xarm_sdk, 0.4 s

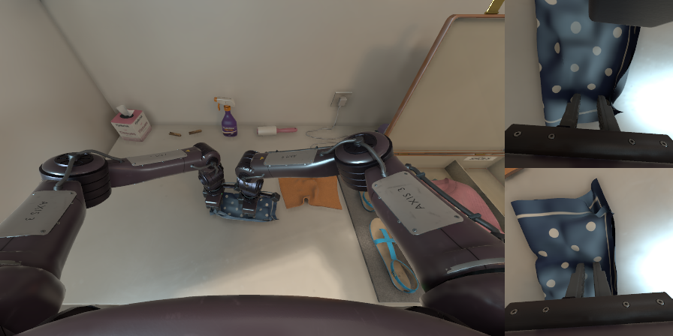R 467 6 14, -3 0 -100, -99 14 3, 12. L 492 137 14, -3 1 -100, -99 14 3, 25. Base. Head 0 52. Camera 132 1 725, 62 0 -79, 0 -100 0
right.set_servo_cartesian([466.5, 6.3, 13.7, 178.4, -0.2, -98.1])
right.set_gripper_position(95)
left.set_servo_cartesian([492.1, 137.4, 14.1, 178.1, 0.0, -97.9])
left.set_gripper_position(195)
base.move(0.0, 0.0, 0.0)
head.move(0.1, 51.7)

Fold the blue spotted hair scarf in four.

right.set_servo_cartesian([458.6, 7.2, 12.2, 178.2, -0.3, -98.0])
right.set_gripper_position(271)
left.set_servo_cartesian([485.1, 138.4, 13.2, 178.0, 0.2, -98.0])
left.set_gripper_position(272)
head.move(0.2, 51.7)
